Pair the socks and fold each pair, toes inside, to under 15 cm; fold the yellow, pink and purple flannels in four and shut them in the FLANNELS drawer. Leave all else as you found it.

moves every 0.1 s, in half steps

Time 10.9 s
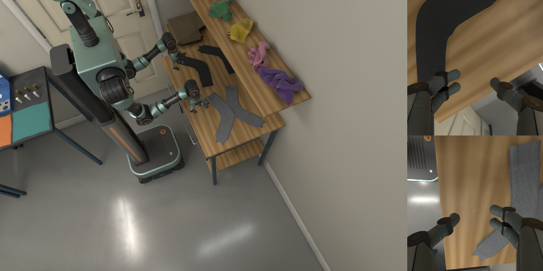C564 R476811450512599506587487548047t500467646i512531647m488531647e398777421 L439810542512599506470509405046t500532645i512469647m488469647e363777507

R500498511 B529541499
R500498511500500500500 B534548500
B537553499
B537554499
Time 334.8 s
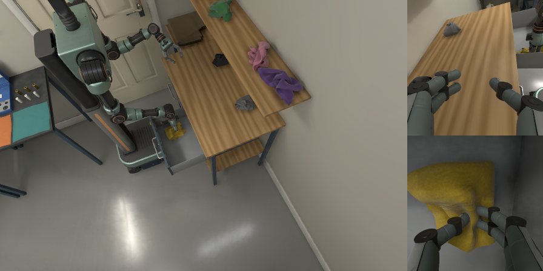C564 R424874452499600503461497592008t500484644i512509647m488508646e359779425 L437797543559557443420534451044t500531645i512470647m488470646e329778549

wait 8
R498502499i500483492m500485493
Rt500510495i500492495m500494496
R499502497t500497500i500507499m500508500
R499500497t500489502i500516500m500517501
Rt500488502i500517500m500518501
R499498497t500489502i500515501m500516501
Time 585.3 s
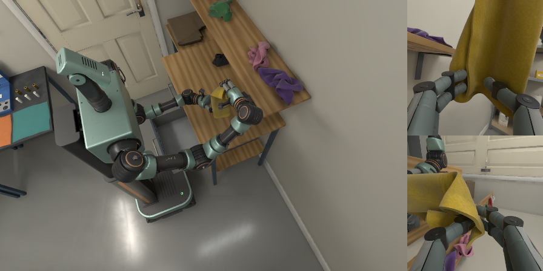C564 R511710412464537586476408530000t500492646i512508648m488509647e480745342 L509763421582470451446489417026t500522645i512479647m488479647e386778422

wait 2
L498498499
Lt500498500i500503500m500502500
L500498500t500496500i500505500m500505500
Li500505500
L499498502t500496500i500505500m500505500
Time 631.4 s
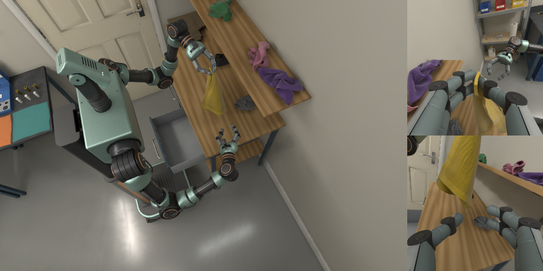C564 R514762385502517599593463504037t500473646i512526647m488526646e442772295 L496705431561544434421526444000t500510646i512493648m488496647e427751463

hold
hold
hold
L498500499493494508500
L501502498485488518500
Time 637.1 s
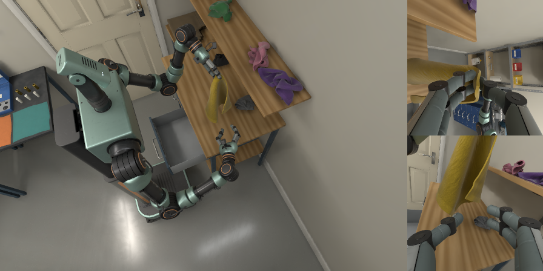C564 R514762385502517599593463504037t500473646i512526647m488526646e442772295 L504712429559553440512420441000t500510646i512493648m488496647e434751451

hold
hold
hold
hold
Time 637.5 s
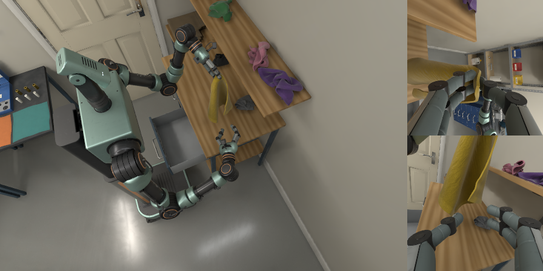C564 R514762385502517599593463504037t500473646i512526647m488526646e442772295 L504712429559553440512420441000t500510646i512493648m488496647e434751451

hold
hold
hold
hold
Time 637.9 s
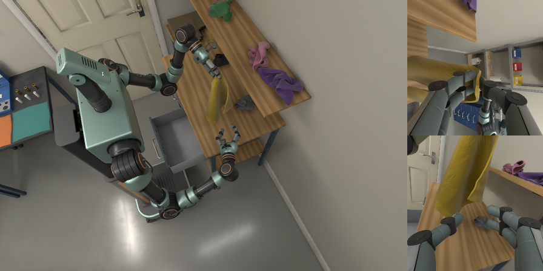C564 R514762385502517599593463504037t500473646i512526647m488526646e442772295 L504712429559553440512420441000t500510646i512493648m488496647e434751451

hold
hold
hold
hold
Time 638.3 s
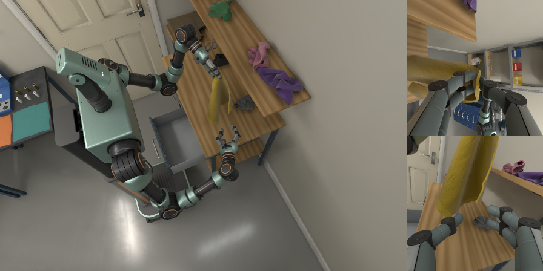C564 R514762385502517599593463504037t500473646i512526647m488526646e442772295 L504712429559553440512420441000t500510646i512493648m488496647e434751451

hold
hold
hold
hold
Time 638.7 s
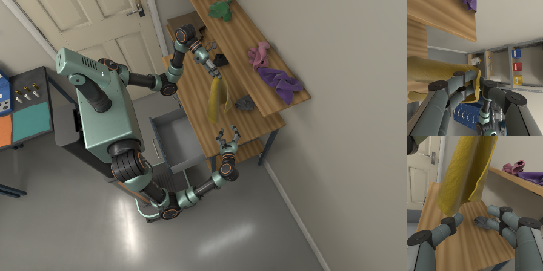C564 R514762385502517599593463504037t500473646i512526647m488526646e442772295 L504712429559553440512420441000t500510646i512493648m488496647e434751451

hold
hold
hold
hold
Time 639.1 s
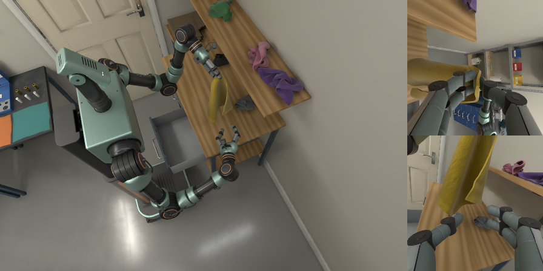C564 R514762385502517599593463504037t500473646i512526647m488526646e442772295 L504712429559553440512420441000t500510646i512493648m488496647e434751451

hold
hold
hold
hold
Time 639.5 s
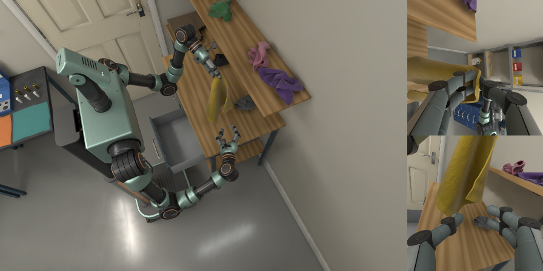C564 R514762385502517599593463504037t500473646i512526647m488526646e442772295 L504712429559553440512420441000t500510646i512493648m488496647e434751451

hold
hold
hold
hold
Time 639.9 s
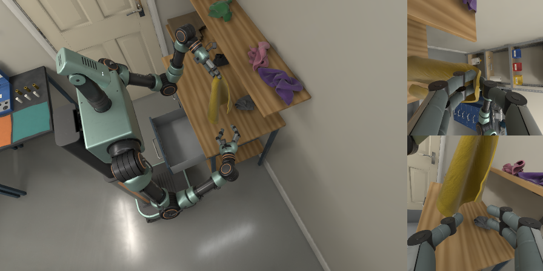C564 R514762385502517599593463504037t500473646i512526647m488526646e442772295 L504712429559553440512420441000t500510646i512493648m488496647e434751451

hold
hold
R495504502506504502500 L499498497497498501500
R494508504511506504500 L500498494495496502500
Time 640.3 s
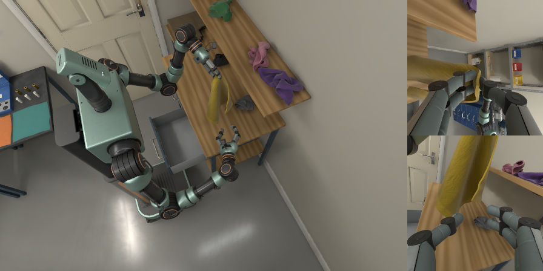C564 R514763385503516599593464503037t500473646i512526647m488526646e442772295 L504712428559553440513420441000t500510646i512493648m488496647e434751451

R494510504514508508500 L500498489494496504500
R494510504512508507500 L500498489496496505500
R494508504512508507500 L502498490496496505500
R494508504515508506500 L502498490494496504500
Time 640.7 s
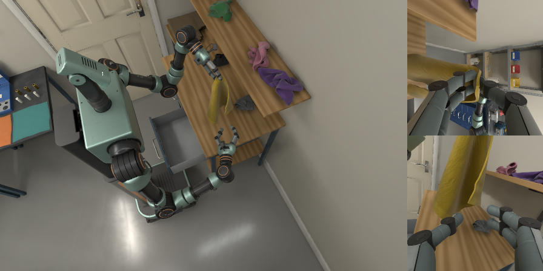C564 R513765386508507599595469494037t500473646i512526647m488526646e436774296 L505712426559553440517418445000t500510646i512493648m488496647e435751447

R494510504515508506500 L502498490493496506500
R494510504512508507500 L501498492496494505500
R494508504512508507500 L500498489496494505500
R494510504514508508500 L500498489496496505500
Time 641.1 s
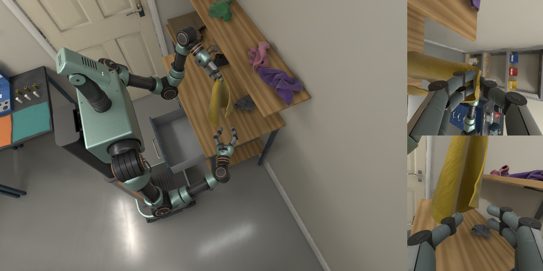C564 R513767387514497599596474486037t500473646i512526647m488526646e431775298 L506712424560553440522417449000t500510646i512494648m488496647e436751444

R494510504515508506500 L500498489496496505500
R493508506513508505500 L502498490494496504500
R493510506512508507500 L501498492494496504500
R494508504514508508500 L501498492496496505500
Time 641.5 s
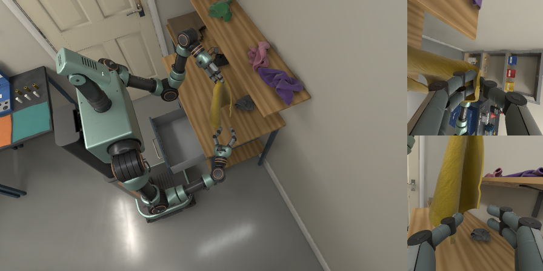C564 R512769388520488597596481478037t500473646i512526647m488526646e426777301 L507712422559553440527416452000t500510646i512494648m488496647e437751441

R494510504515508506500 L500498489496496505500
R494510504512508507500 L500498489494496504500
R494510504512508507500 L502498490494494504500
R494508504514508508500 L502496490496496505500
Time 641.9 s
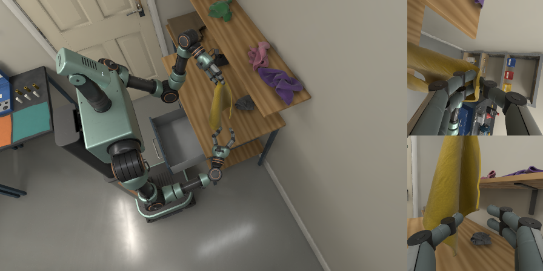C564 R512771388526479594595488471037t500473646i512526647m488526646e422778305 L507712420560553440531416456000t500510646i512494648m488496647e438750438

R494510504513508505500 L500498489496496505500
R493508506513508505500 L501498492496496505500
R497504503 L500498496497498503500
R497500501
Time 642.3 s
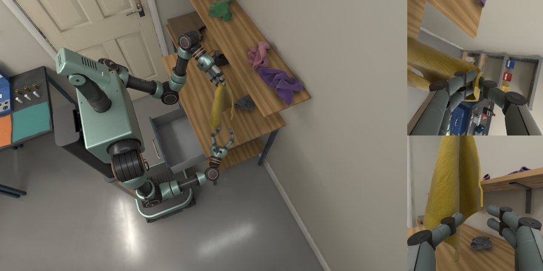C564 R511773389532472591594494465037t500473646i512526647m488526646e418778308 L508712418559553440535416459000t500509646i512496647m488496647e439750436

R498498499500500500500
L496498499
L496498499
hold
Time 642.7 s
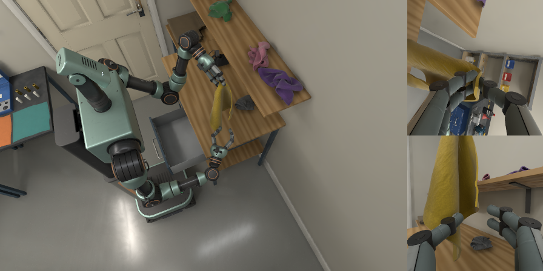C564 R511773389532472591594494465037t500473646i512526647m488526646e418778308 L508712418559553440535415460000t500509646i512496647m488496647e439750436

hold
hold
hold
hold
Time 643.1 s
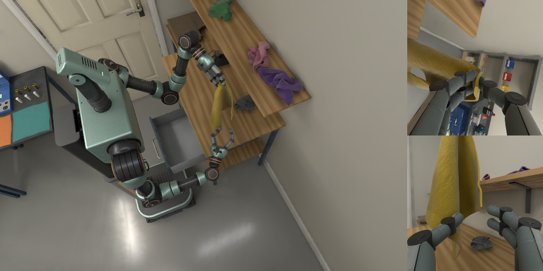C564 R511773389532473591594494465037t500473646i512526647m488526646e418778308 L508712418559553440535415460000t500509646i512496647m488496647e439750436

hold
hold
hold
hold
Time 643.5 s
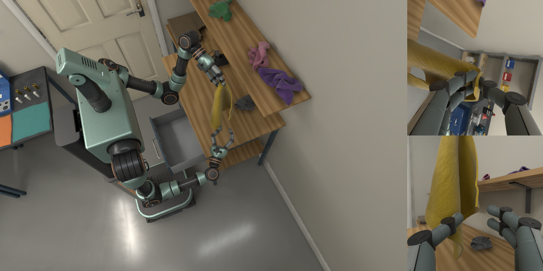C564 R511773389532473591594494465037t500473646i512526647m488526646e418778308 L508712418559553440535415460000t500509646i512496647m488496647e439750436

hold
hold
hold
hold
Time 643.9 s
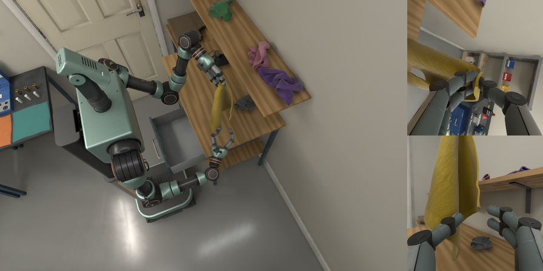C564 R511773389532473591594494465037t500473646i512526647m488526646e418778308 L508712418559553440535415460000t500509646i512496647m488496647e439750436

hold
hold
hold
hold
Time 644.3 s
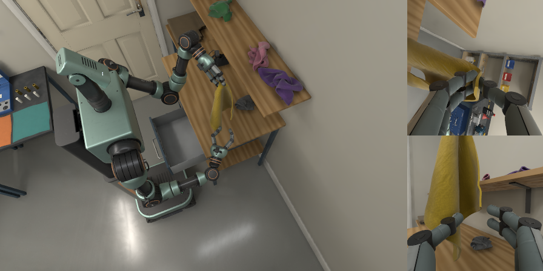C564 R511773389532473591594494465037t500473646i512526647m488526646e418778308 L508712418559553440535415460000t500509646i512496647m488496647e439750436

hold
hold
hold
hold
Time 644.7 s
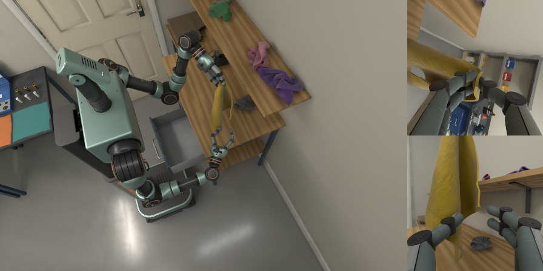C564 R511773389532473591594494465037t500473646i512526647m488526646e418778308 L508712418559553440535415460000t500509646i512496647m488496647e439750436

hold
hold
hold
hold
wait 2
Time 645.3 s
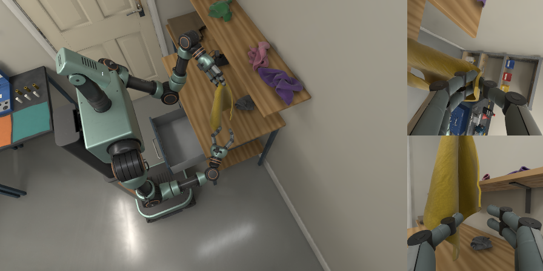C564 R511773389532473591594494465037t500473646i512526647m488526646e418778308 L508712418559553440535415460000t500509646i512496647m488496647e439750436

hold
hold
hold
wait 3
R507496515
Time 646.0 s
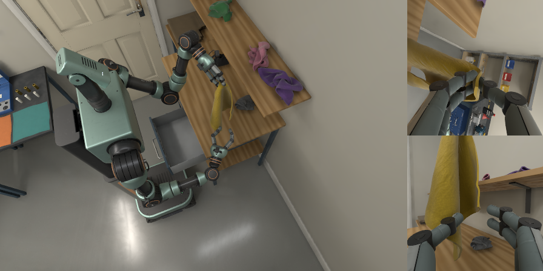C564 R511773389532473591594494465037t500473646i512526647m488526646e418778308 L508712418559553440535415460000t500509646i512496647m488496647e439750436

R517496530
R520496537
R520496537
R521496536
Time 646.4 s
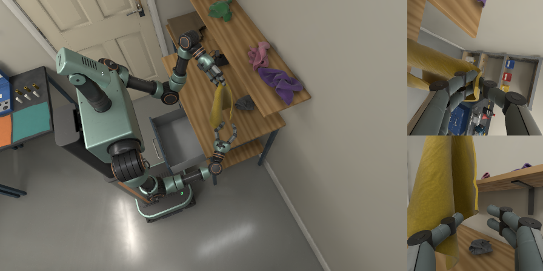C564 R516773397532472591594494465037t500473646i512526647m488526646e422779315 L508712418559553440535415460000t500509646i512496647m488496647e439750436

R520496533
R516494525
R510490519
R507490515
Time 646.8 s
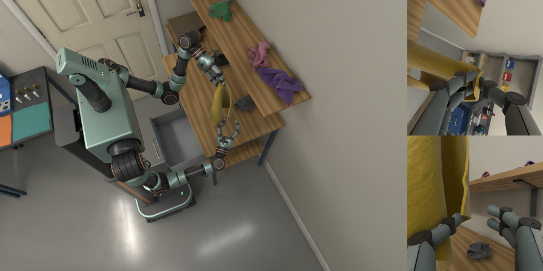C564 R519772402532472591594494465037t500473646i512526647m488526646e426779321 L508712418559553440535415460000t500509646i512496647m488496647e439750435

R507490515
R507490515
R508490514
R508490514
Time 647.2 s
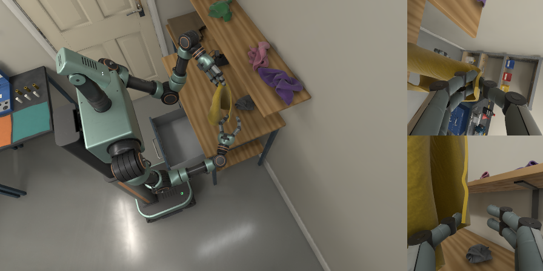C564 R522770406532472591594494465037t500473646i512526647m488526646e428778324 L508712418559553440535415460000t500509646i512496647m488496647e439750435

R505490515
R507490515
R506490513
R503492508
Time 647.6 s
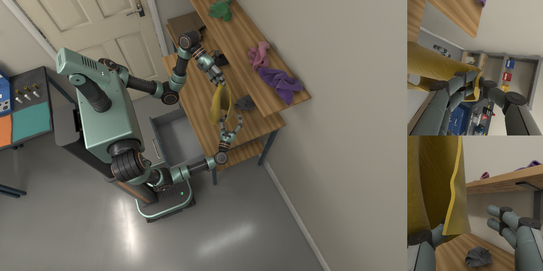C564 R523768409532472591594494465037t500473646i512526647m488526646e430778327 L508712418559553440535415460000t500509646i512496647m488496647e439750435

hold
hold
hold
hold
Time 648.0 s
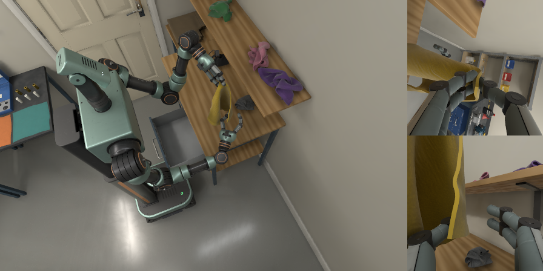C564 R523768409532473591594494465037t500473646i512526647m488526646e430778327 L508712418559553440535415460000t500509646i512496647m488496647e439750436

R497498501t500506500i500495500m500496501
hold
R497498501t500506500i500494500m500495500
Rt500506500i500494500m500494500
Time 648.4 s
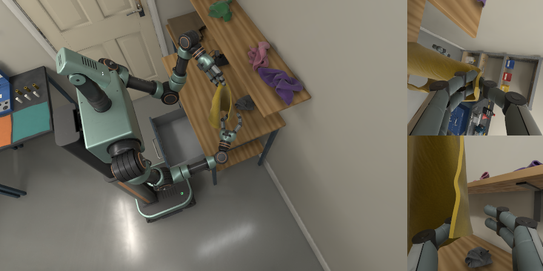C564 R523768409532473591594494465026t500479646i512521647m488522647e430778327 L508712418559553440535415460000t500509646i512496647m488496647e439750436

Rt500506500i500494500m500494500
Rt500506500i500494500m500495500
Rt500506500i500494500m500494500
Rt500506500i500494500m500494500
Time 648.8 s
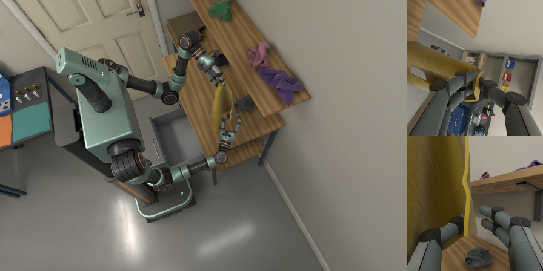C564 R523768409532473591594494465011t500486646i512514647m488516647e430778327 L508712418559553440535415460000t500509646i512496647m488496647e439750436

Rt500506500i500494500m500494500
Rt500506500i500494500m500494500
Rt500506500i500494500m500494500
Rt500506500i500494500m500494500
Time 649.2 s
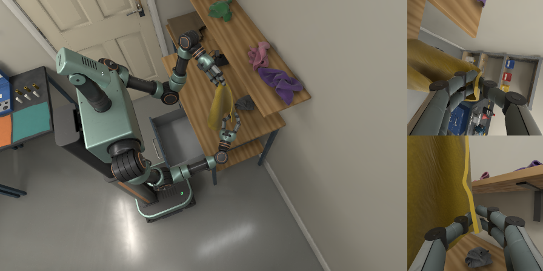C564 R523768409532473591594494465000t500492646i512509648m488509647e430778327 L508712418559553440535415460000t500509646i512496647m488496647e439750436

Rt500506499i500493499m500494499
Rt500503499i500492499m500493499
Ri500496498m500492499
Rt500507497i500494497m500496498
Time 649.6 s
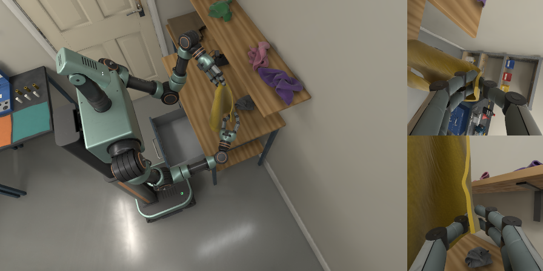C564 R523768409532473591594494465000t500491647i512507648m488506648e430778327 L508712418559553440535415460000t500509646i512496647m488496647e439750436

Rt500516493i500488494m500490495
Rt500524487i500481491m500484491
Rt500527485i500478489m500480490
R497496501
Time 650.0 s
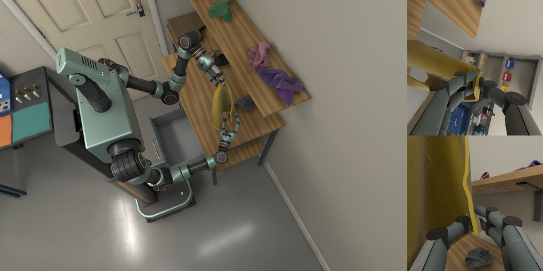C564 R523768409532473591594494465000t500493647i512507648m488506647e430778327 L508712418559553440535415460000t500509646i512496647m488496647e439750436

Rm500481490
hold
R497498501
R497498503
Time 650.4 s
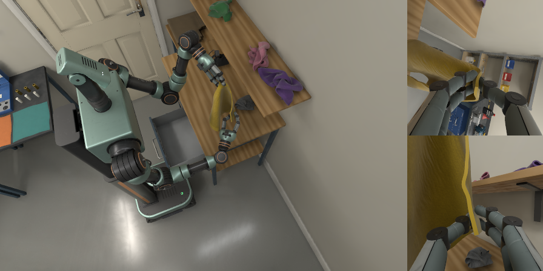C564 R523768410532473591594494465000t500493647i512507648m488506647e430778328 L508712418559553440535415460000t500509646i512496647m488496647e439750436

hold
R499496502
R499496502
hold
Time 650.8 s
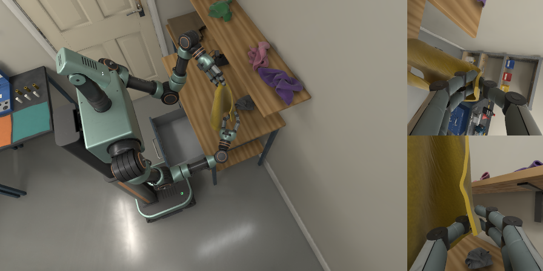C564 R523768410532472591594494465000t500493647i512507648m488506647e430777328 L508712418559553440535415460000t500509646i512496647m488496647e439750436

R497498501
hold
hold
hold
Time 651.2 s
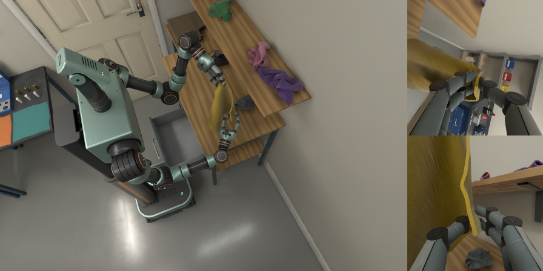C564 R523768410532472591594494465000t500493647i512507648m488506647e430777328 L508712418559553440535415460000t500509646i512496647m488496647e439750436

hold
hold
hold
hold
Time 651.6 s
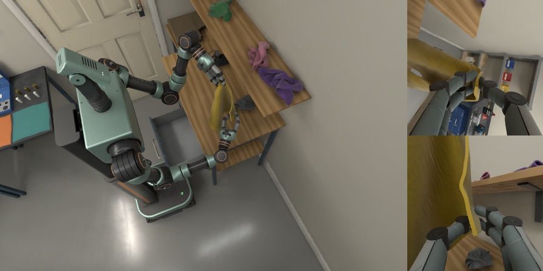C564 R523768410532472591594494465000t500493647i512507648m488506647e430777328 L508712418559553440535415460000t500509646i512496647m488496647e439750436

hold
hold
hold
hold
